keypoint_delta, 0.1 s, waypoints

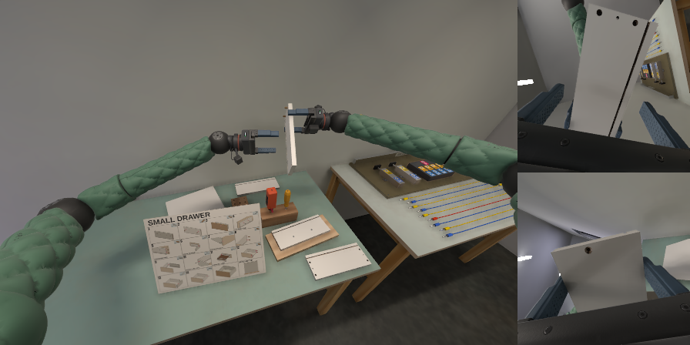R 122 298 698, -100 0 1, 0 86 50, 100. L 59 346 613, 100 0 0, 0 87 50, 110. Base. Camera 800, 0 63 78, 100 0 0

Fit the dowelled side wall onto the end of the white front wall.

R500499501501509503499493492 L500500500500499500500500499 B501494500
